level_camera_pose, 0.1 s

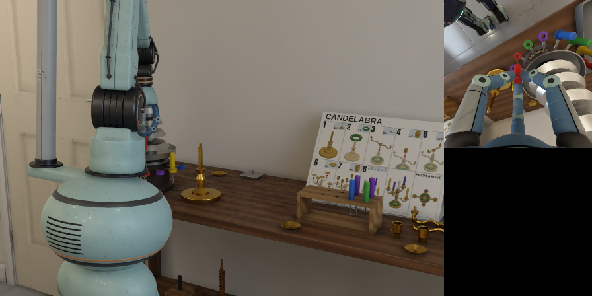R -247 408 1891, -1 100 0, -3 0 100, 10, tips 0 -14 145, 11 6 145, -10 6 145. Base. Camera 626, 0 24 97, 100 0 0
R438602723499600500497500600010t500500500i500500500m500500500 B500500500

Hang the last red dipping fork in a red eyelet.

R438603723499600500497500600000t500512494i485490491m515491490
